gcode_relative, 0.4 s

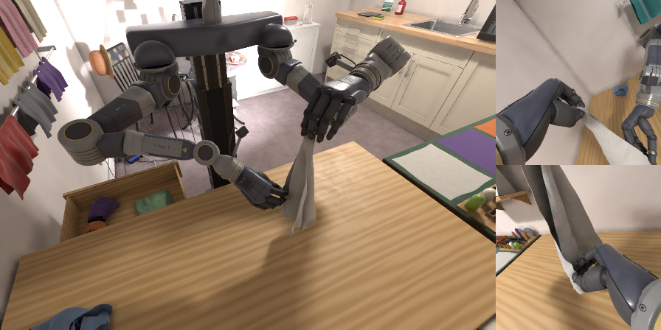R 509 16 947, 2 77 -64, 100 2 5, 0, tips 16 43 122, 21 56 125, 4 55 124, -13 53 122, -28 55 109. L 559 37 1176, 17 -57 -81, -24 77 -59, 0, tips 15 -43 123, 21 -55 125, 4 -53 125, -13 -50 122, -28 -52 110. Base. Camera 879 -232 1449, -69 27 -67, 39 92 -3

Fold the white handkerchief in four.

T1 G91 G1 X-4.7 Y-12.8 Z8.6 A-4.6 B-2.6 C0.1 S0.2
T1 M100 (thumb) -0.2 2.5 -0.5
T1 M100 (middle) 0.0 -1.0 -0.4
T1 M100 (ring) 0.0 -1.3 0.0
T1 M100 (little) -0.1 -1.2 0.0
T2 G91 G1 X-6.2 Y11.7 Z-2.6 A0.5 B0.6 C6.3 S0.0
